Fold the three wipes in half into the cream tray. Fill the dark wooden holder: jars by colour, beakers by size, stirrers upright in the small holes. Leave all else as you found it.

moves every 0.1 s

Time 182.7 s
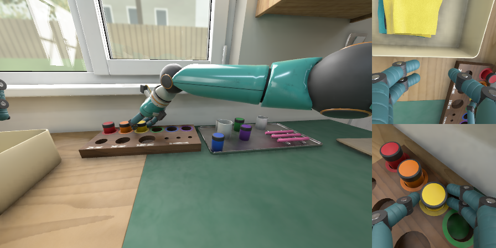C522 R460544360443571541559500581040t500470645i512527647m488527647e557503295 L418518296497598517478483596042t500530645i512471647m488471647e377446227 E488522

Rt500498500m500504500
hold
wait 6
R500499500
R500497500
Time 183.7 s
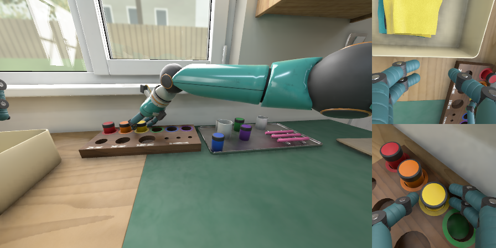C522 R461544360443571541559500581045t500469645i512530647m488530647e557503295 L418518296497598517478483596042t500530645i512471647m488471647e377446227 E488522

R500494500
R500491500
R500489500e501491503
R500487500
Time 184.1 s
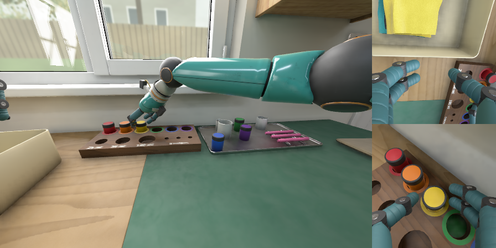C522 R460540360443571542558500581045t500469645i512530647m488530647e557501296 L418518296497598517478482596042t500530645i512471647m488471647e377446227 E488522

R500485501
R501486500
R505486500
R509487499500501500500
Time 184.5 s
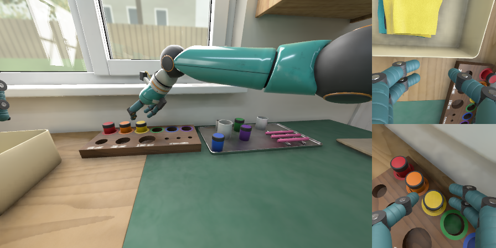C522 R462534360443571542559500581045t500469645i512530647m488530647e558498297 L418518296497598517478483596042t500530645i512471647m488471647e377446227 E488522

R514489499500502500500
R520491498500503500500
R526494499499503500500
R532496501499504500500
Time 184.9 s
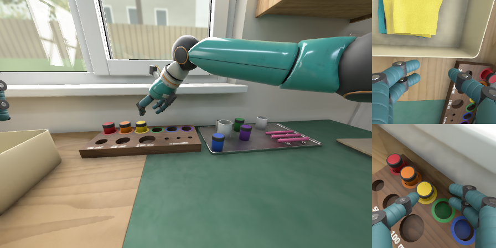C522 R472530359445571544562500578045t500469645i512530647m488530647e567498297 L418518296497598517478483596042t500530645i512471647m488471647e377446227 E488522

R537497503500505500500e532499498
R540498504500506500500e534499496
R542499506500507500500e533500494
R543500507500507500500e532499492
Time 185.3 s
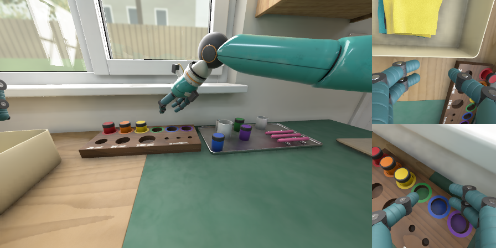C522 R490529361449571549570500572045t500469645i512530647m488530647e581498295 L418518296497598517478483596042t500530645i512471647m488471647e377446227 E488522

R544501507500507500500
R544500508500507500500
R544501508499507500500
R544500508500507500500
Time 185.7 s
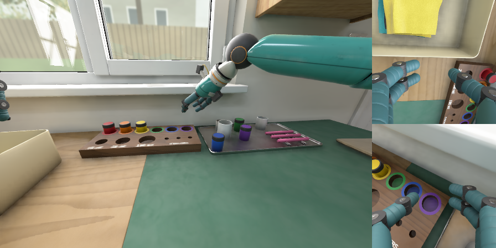C522 R509529365455571554577500564045t500469645i512530647m488530647e594497291 L418518296497598517478483596042t500530645i512471647m488471647e377446227 E488522

R544500508500507500500e528494489
R544500508500507500500
R544500508500507500500
R544500508500508500500
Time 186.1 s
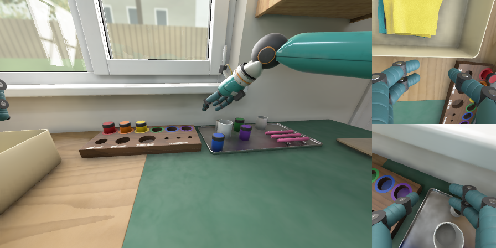C522 R529529368461570559584500555045t500469645i512530647m488530647e606495285 L418518296497598517478483596042t500530645i512471647m488471647e377446227 E488522

R543501507500507500500
R540502507500506500500
R537502507500506499500e516492489
R534503506500505500500e515492490
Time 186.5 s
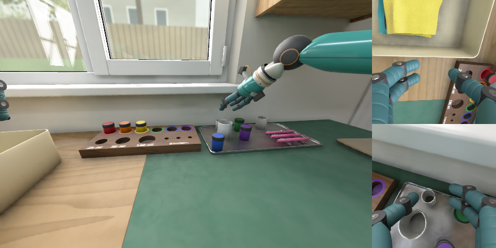C522 R546530371467570563588500547045t500469645i512530647m488530647e614493280 L418518296497598517478482596042t500530645i512471647m488471647e377446227 E488522

R530504504500504500500
R526506503499503500500
R521503504500502500500
R517503503
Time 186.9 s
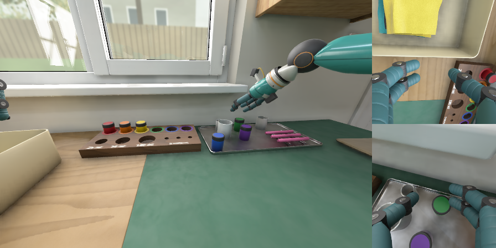C522 R556531373469571564590500544045t500469645i512530647m488530647e619491276 L418518296497598517478482596042t500530645i512471647m488471647e376446227 E488522

R512502501500501500500
R507502501
R503501501
hold
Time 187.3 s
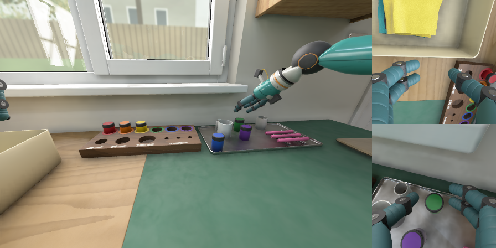C522 R560532373469571564590500543045t500469645i512530647m488530647e621491275 L418518296497598517478483596042t500530645i512471647m488471647e377446227 E488522

hold
R500501500
R500503500
R499507499
R499510499
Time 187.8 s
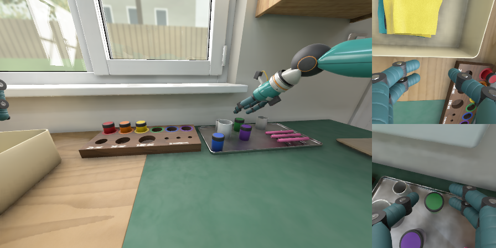C522 R560534373469571564590500543045t500469645i512530647m488530647e620492275 L418518296497598517478483596042t500530645i512471647m488471647e377446227 E488522

R500512500
R500513500
R500513500
R500512500
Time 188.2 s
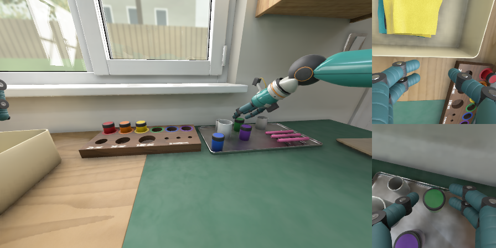C522 R560540373469571564590500543045t500469645i512530647m488530647e620494275 L418518296497598517478483596042t500530645i512471647m488471647e377446227 E488522

R500512500
R500512500
R500511500
R500509500
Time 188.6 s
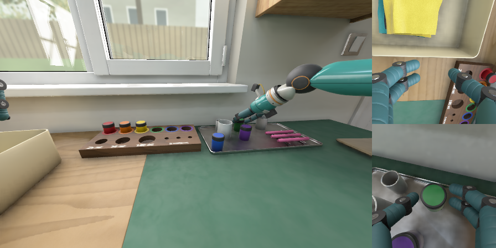C522 R560545373469571564590500543045t500469645i512530647m488530647e619497274 L418518296497598517478483596042t500530645i512471647m488471647e377446227 E488522

R500506500
R500504500
hold
hold
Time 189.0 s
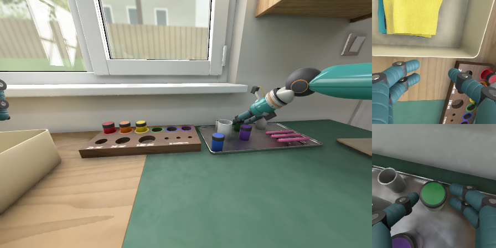C522 R560546373469571564590500543045t500469645i512530647m488530647e619498274 L418518296497598517478483596042t500530645i512471647m488471647e377446227 E488522

hold
Rt500505500i500494499m500494499
hold
Rt500505500i500495500
Rt500505500i500496500m500495500
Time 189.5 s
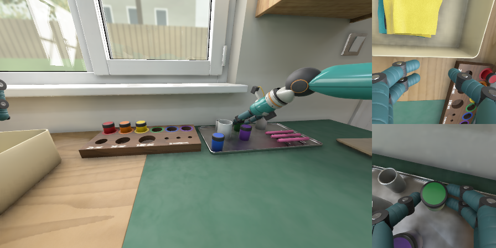C522 R560546373469571564590500543036t500473645i512526646m488525646e619498274 L418518296497598517478483596042t500530645i512471647m488471647e377446227 E488522

Rt500500501i500501500m500496500
Rt500499500m500499500
Rt500504499i500497500m500499500
Rt500508497i500494499m500497499
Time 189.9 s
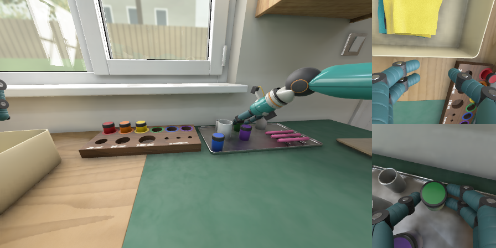C522 R560546373469571564590500543035t500473646i512526647m488524647e619498274 L418518296497598517478483596042t500530645i512471647m488471647e377446227 E488522

Rt500507498i500495499m500498499
Rm500496499
Ri500495499
Rt500506499
hold
Rm500495499
Ri500494499
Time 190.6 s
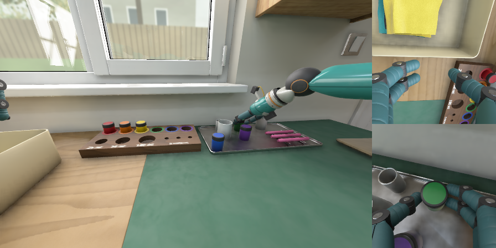C522 R560546373469571564590500543033t500475645i512525647m488524646e619498274 L418518296497598517478483596042t500530645i512471647m488471647e377446227 E488522

hold
Rt500507498
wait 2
R500498500i500494498
R500495500m500495498
R500491500t500508498
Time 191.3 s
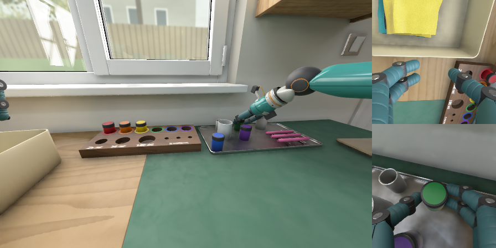C522 R560545373469571564590500543033t500475645i512525647m488524646e619498274 L418518296497598517478483596042t500530645i512471647m488471647e377446227 E488522

R500487500m500494498
R500483500e503488502
R500480500i500493499
R499479500
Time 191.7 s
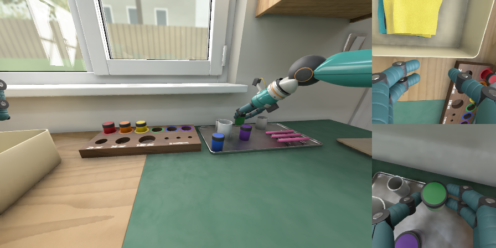C522 R560538373469571564590500543033t500475645i512525646m488524646e620493275 L418518296497598517478483596042t500530645i512471647m488471647e377446227 E488522

R497479500
R492481498500499500500
R486483497500498500500
R480486496500497500500
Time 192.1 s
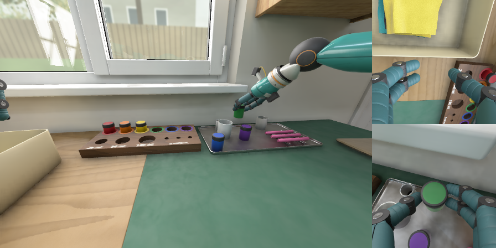C522 R556530372469571563590500544033t500475645i512525647m488524646e620490276 L418518296497598517478483596042t500530645i512471647m488471647e377446227 E488522

R473490495500496500500
R468493493500495500500
R465495491500494500500
R462497490500492500500
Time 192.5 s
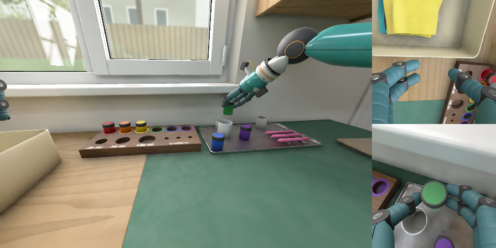C522 R543526369464571561586500551033t500475645i512525647m488524646e615491280 L418518296497598517478483596042t500530645i512471647m488471647e377446227 E488522

R461499489500491500500e485502511
R459500488500491500500e484502511
R458501487500490500500e482504511
R458503488500490500500e480507511
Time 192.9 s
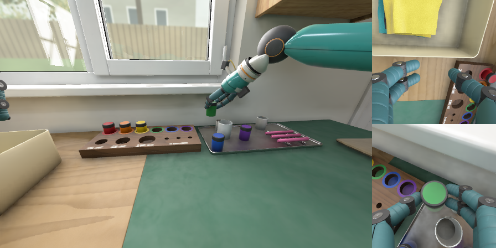C522 R525527364456571555578500562033t500475645i512525647m488524646e608493285 L418518296497598517478483596042t500530645i512471647m488471647e377446227 E488522

R459504490500491500500e479507511
R460505491500492500500e477507511
R461505492500492500500e476506511
R461506494500493500500e475506510
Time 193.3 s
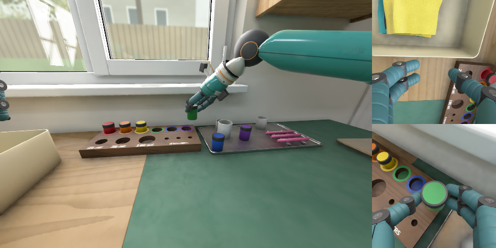C522 R507529360449571549570500572033t500475645i512525647m488524646e598496290 L418518296497598517478483596042t500530645i512471647m488471647e377446227 E488522

R462508495500493501500e473506510
R463508496500494500500
R464507497500494500500
R467507498500495500500
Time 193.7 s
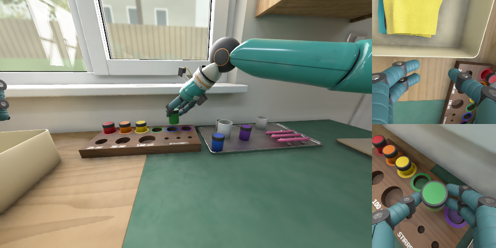C522 R490532358445571544562500578033t500475645i512525647m488524646e585499294 L418518296497598517478483596042t500530645i512471647m488471647e377446227 E488522

R472507499500496500500
R477507501
R482507503501499500500
R487506505501499501500
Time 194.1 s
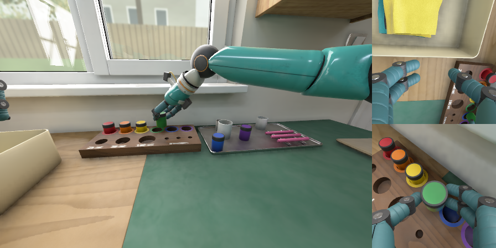C522 R479535358443571542559500581032t500475645i512525647m488524646e576500295 L418518296497598517478483596042t500530645i512471647m488471647e377446227 E488522

R490505506
R492504505500500500500
R494504504
R496503503
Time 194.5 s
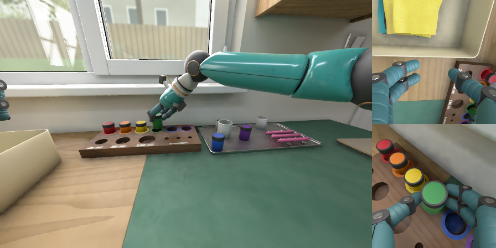C522 R476537360443571541558500581032t500475645i512525647m488524646e571501296 L418518296497598517478483596042t500530645i512471647m488471647e377446227 E488522

R497501502
hold
hold
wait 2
R500501500
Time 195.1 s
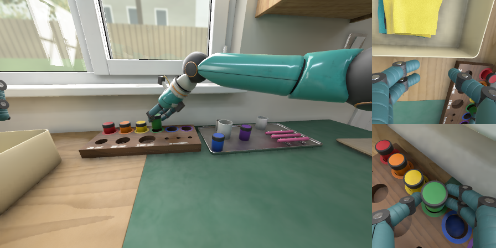C522 R475538361443571541559500581032t500475645i512525647m488524646e570501296 L418518296497598517478483596042t500530645i512471647m488471647e377446227 E488522

R500502499501500501500i500492497m500495499
R500503499502500502500
R501503499
R501504500501500501500
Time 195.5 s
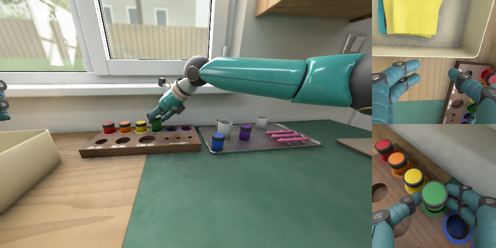C522 R475539361441569543559500581032t500475645i512525646m488524646e571502295 L418518296497598517478483596042t500530645i512471647m488471647e377446227 E488522

R500504500
R500504500
R500504500
R500505500
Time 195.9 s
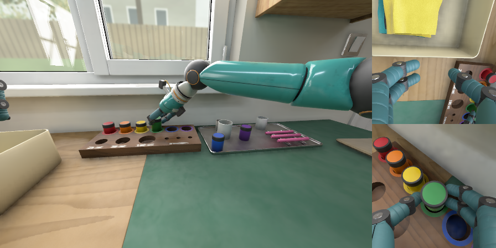C522 R475541361441568543558499581032t500475645i512525646m488524646e571504294 L418518296497598517478483596042t500530645i512471647m488471647e377446227 E488522

R500505500
R500504500
R500504500
R500504500
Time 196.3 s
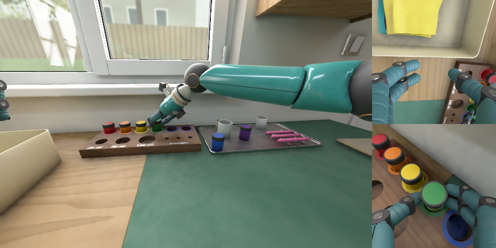C522 R475543361441568543559499581032t500475645i512525646m488524646e571504294 L418518296497598517478483596042t500530645i512471647m488471647e377446227 E488522

R500504499
R500503499
R500502500
hold
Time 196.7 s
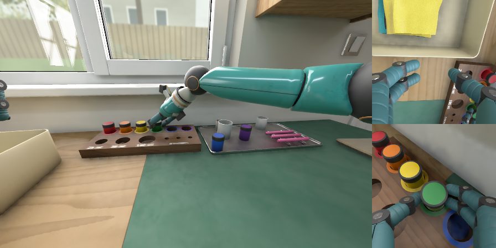C522 R475544361441568543558499581032t500475645i512525646m488524646e571505294 L418518296497598517478483596042t500530645i512471647m488471647e377446227 E488522

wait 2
Rt500504499i500496499m500497500
Rt500499500i500499500m500499500
Rt500498500i500501500m500502500
Rt500497500i500503500m500503500
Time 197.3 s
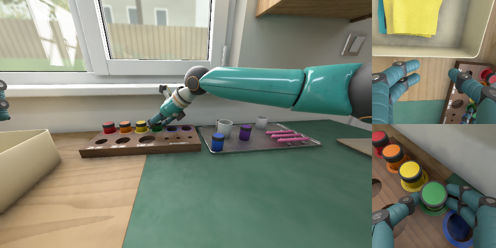C522 R475544361441568543558499581035t500473646i512525646m488524646e571505294 L418518296497598517478483596042t500530645i512471647m488471647e377446227 E488522

Rt500497500i500504500m500505500
Rt500497500i500504500
Rt500497500m500503500
Rm500502500
hold
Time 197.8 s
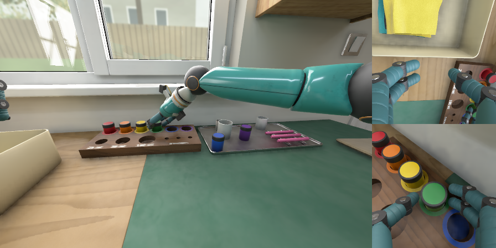C522 R475544361441568543558499581044t500468646i512530646m488530647e571505294 L418518296497598517478483596042t500530645i512471647m488471647e377446227 E488522

Rm500501500
Ri500501500
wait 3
R500499500
R500497500e502496502
R500493500e502494503
R500491500
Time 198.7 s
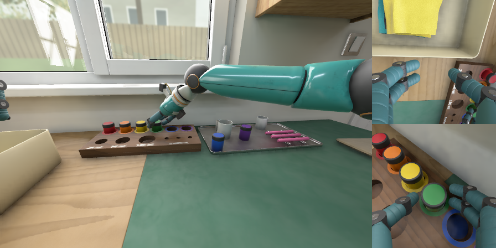C522 R475542361441568543558499581045t500468646i512530646m488530647e572504294 L418518296497598517478483596042t500530645i512471647m488471647e377446227 E488522

R500488500
R500486500
R500485500
R501485499
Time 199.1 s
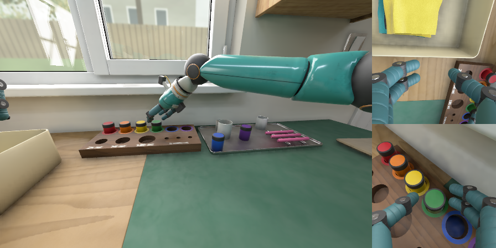C522 R475536361441568543559499581045t500468646i512530646m488530647e572501295 L418518296497598517478483596042t500530645i512471647m488471647e377446227 E488522

R504486497
R508487494500501500500
R515490490
R521492486499502500500
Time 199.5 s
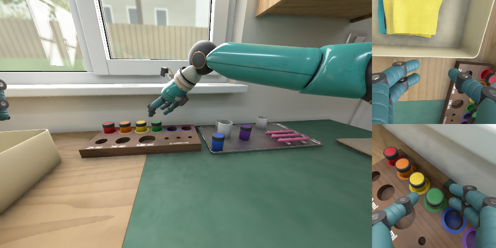C522 R479531358441568544559499581045t500468646i512530646m488530647e577500295 L418518296497598517478483596042t500530645i512471647m488471647e377446227 E488522

R528495484499503500500e530498493
R533496483499504500500e535498491
R538499482499505500500e538499487
R541501482499505499500
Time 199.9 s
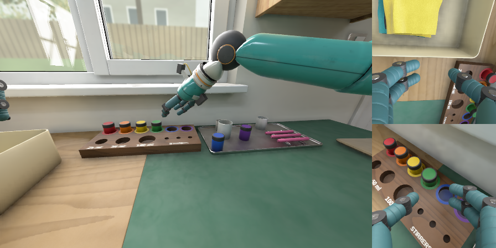C522 R493530351444569547564500577045t500468646i512530646m488530647e592499291 L418518296497598517478483596042t500530645i512471647m488471647e377446227 E488522

R543499483499505499500
R543501483499505499500
R542502484499505499500
R539502485499505500500
